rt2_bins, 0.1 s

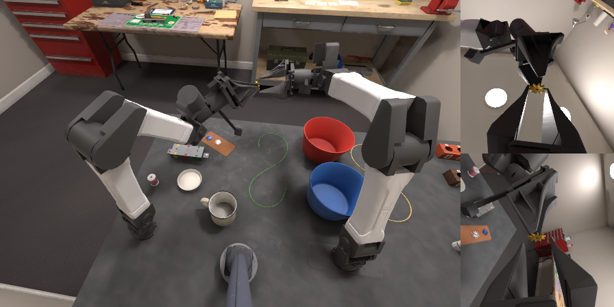R 456 -15 281, 4 99 -15, 22 14 97, 42. L 443 12 275, 55 -74 39, 83 49 -25, 28. Camera -86 10 637, 60 8 -80, 14 -99 0

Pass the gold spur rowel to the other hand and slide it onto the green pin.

0 128 129 128 128 129 127 126 128 128 128 128 128 128 169
